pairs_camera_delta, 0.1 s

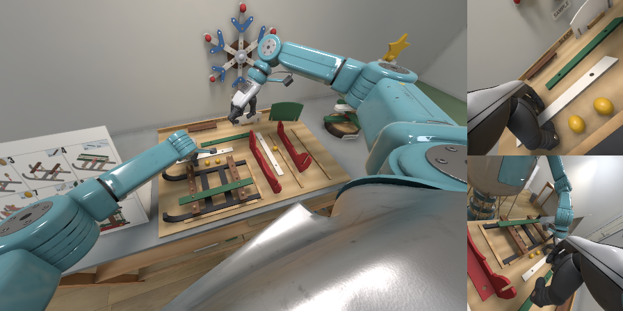R 32 -124 561, 0 62 79, -82 45 -36, 21, tips 17 22 107, 17 72 108, 6 43 74. L -158 11 651, 1 62 79, 29 75 -59, 18, tips 17 -24 107, 17 -70 108, 6 -43 74. Base. Head -35 52. Camera 532, 0 -62 -79

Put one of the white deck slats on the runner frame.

R: position x=+0 y=+0 z=+0 thumb thumb_x=+0 thumb_y=+0 thumb_z=+0 index index_x=+0 index_y=+0 index_z=+0 middle middle_x=+0 middle_y=+0 middle_z=+0 | L: position x=+0 y=+2 z=+3 rotation rx=+0.1 ry=+0.0 rz=+0.0 grip=+1 thumb thumb_x=+0 thumb_y=+0 thumb_z=+0 index index_x=+0 index_y=+0 index_z=+0 middle middle_x=+0 middle_y=+0 middle_z=+0 | base forward=+0 left=+0 turn_left=+0.0
